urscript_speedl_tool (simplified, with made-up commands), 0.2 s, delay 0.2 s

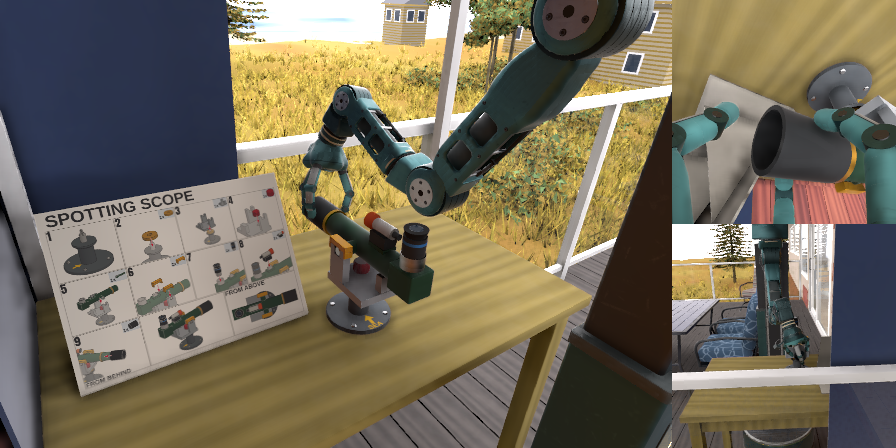R -20 420 874, -8 91 -41, 60 -29 -75, 72, tips 0 -54 153, 34 20 154, -34 20 153. Base. Camera 589, 2 46 89, 100 -4 0

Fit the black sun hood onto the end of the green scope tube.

speedl(in_tool([-0.001, 0.009, -0.001, 0.00, 0.00, 0.00]), a=5)
rq_move(156)
set_thumb([0.000, 0.000, 0.000])
set_index([0.000, 0.000, 0.000])
set_middle([0.000, 0.000, 0.000])
set_base([0.000, 0.000, 0.00])
